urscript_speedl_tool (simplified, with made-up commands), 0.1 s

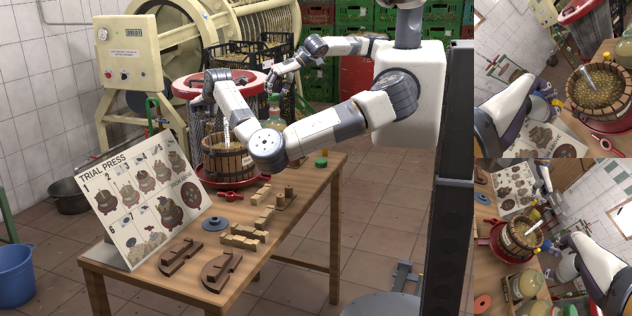R 118 443 1697, -32 94 11, -92 -28 -29, 32, tips 15 23 125, 24 70 125, 7 70 125, -10 40 66, -22 39 59. L -130 484 1493, -7 99 13, 50 15 -86, 11, tips 16 -32 125, 24 -59 126, 6 -57 125, -11 -43 56, -22 -42 51. Base. Camera 1530, -2 38 92, 100 7 0

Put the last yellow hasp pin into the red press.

right: speedl(in_tool([0.000, 0.000, 0.000, 0.00, 0.00, 0.00]), a=5)
right: rq_move(169)
right: set_thumb([0.000, 0.000, 0.000])
right: set_index([0.000, 0.000, 0.000])
right: set_middle([0.000, 0.000, 0.000])
right: set_ring([0.000, 0.000, 0.000])
right: set_little([0.000, 0.000, 0.000])
left: speedl(in_tool([-0.004, 0.015, 0.096, 0.01, -0.15, -0.94]), a=5)
left: rq_move(255)
left: set_thumb([0.000, 0.000, 0.000])
left: set_index([0.000, 0.000, 0.000])
left: set_middle([0.000, 0.000, 0.000])
left: set_ring([0.000, 0.000, 0.000])
left: set_little([0.000, 0.000, 0.000])
set_base([0.000, 0.000, 0.00])
